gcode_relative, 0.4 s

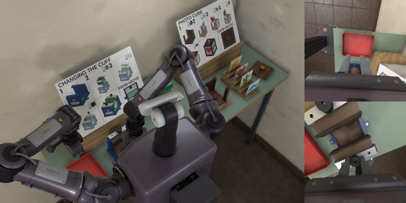R 352 -83 141, 0 0 -100, -30 -95 0, 28. L 397 193 285, 0 0 -100, 100 5 0, 26. Base. Camera -400 411 1572, 50 -39 -77, -59 -80 2

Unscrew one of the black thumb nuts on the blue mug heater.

T1 G91 G1 X0.0 Y0.0 Z0.0 A-0.3 B-0.4 C1.4 S38.3
T2 G91 G1 X0.0 Y-0.5 Z0.1
